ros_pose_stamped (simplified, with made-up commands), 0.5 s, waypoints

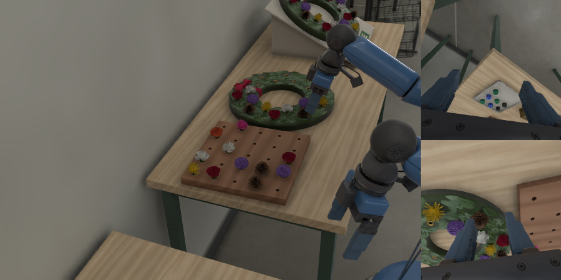R 374 -416 837, 25 -14 -96, 47 88 -1, 46. L 454 137 887, 30 0 -95, 0 100 0, 94. Base. Camera 716 799 1618, -2 -81 -58, -99 8 -7
right_pose: {position: {x: 0.3738, y: -0.4156, z: 0.8369}, orientation: {x: 0.241, y: 0.960, z: -0.038, w: 0.138}}
right_gripper: {position: 0.0457}
left_pose: {position: {x: 0.4536, y: 0.1369, z: 0.8870}, orientation: {x: 0.000, y: 0.989, z: 0.000, w: 0.151}}
left_gripper: {position: 0.0940}
base: {forward: 0.0000, left: 0.0000, turn_left: 0.000}

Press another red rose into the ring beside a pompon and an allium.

right_pose: {position: {x: 0.4800, y: -0.2418, z: 0.8268}, orientation: {x: 0.201, y: 0.964, z: -0.037, w: 0.170}}
left_pose: {position: {x: 0.4536, y: 0.1366, z: 0.8869}, orientation: {x: 0.000, y: 0.989, z: 0.000, w: 0.151}}
base: {forward: 0.0000, left: -0.0002, turn_left: 0.000}
